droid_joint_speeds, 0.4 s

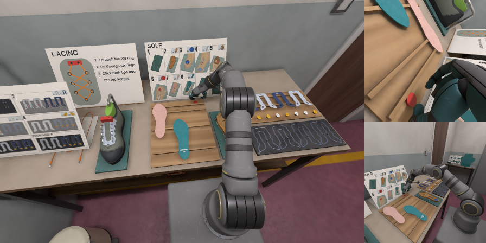R joints 8 54 -8 62 -132 -71 55, 596 0 43, 19 0 -98, -1 100 0, 18, tips 13 17 90, 14 60 91, 5 37 62. Torso joints 504. Base. Camera 13 150 647, 59 -7 -80, -12 -99 0

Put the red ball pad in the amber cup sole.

[-0.01, 0.06, 0.00, -0.01, 0.02, 0.05, -0.03, 0.78, 0.000, 0.000, 0.000, 0.001, 0.005, 0.000, 0.000, 0.000, 0.000, 0.000, 0.000, 0.000, 0.000]
